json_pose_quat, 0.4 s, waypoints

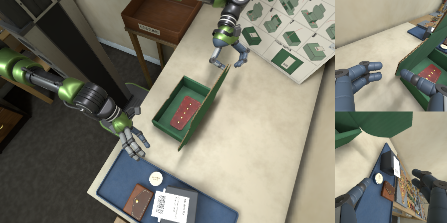R 468 -247 134, 87 -35 -34, 19 -41 89, 90, tips 0 -54 145, 12 53 146, -12 53 147. L 617 159 168, 59 -59 -56, -71 -71 0, 34, tips 0 26 129, 12 -25 130, -12 -25 130. Base. Camera 628 -262 706, -25 28 -93, 87 48 -9
{"right": {"position": [0.468, -0.247, 0.134], "rotation": [0.419, 0.742, 0.346, 0.392], "gripper": 0.090, "thumb": [0.000, -0.054, 0.145], "index": [0.012, 0.053, 0.146], "middle": [-0.012, 0.053, 0.147]}, "left": {"position": [0.617, 0.159, 0.168], "rotation": [0.179, 0.816, -0.337, 0.434], "gripper": 0.034, "thumb": [0.000, 0.026, 0.129], "index": [0.012, -0.025, 0.130], "middle": [-0.012, -0.025, 0.130]}, "base": [0.000, 0.000, 0.000]}

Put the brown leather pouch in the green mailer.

{"right": {"position": [0.481, -0.302, 0.131], "rotation": [0.342, 0.888, -0.025, 0.305], "gripper": 0.089}, "left": {"position": [0.617, 0.160, 0.168], "index": [0.012, -0.025, 0.131], "middle": [-0.012, -0.025, 0.131]}}
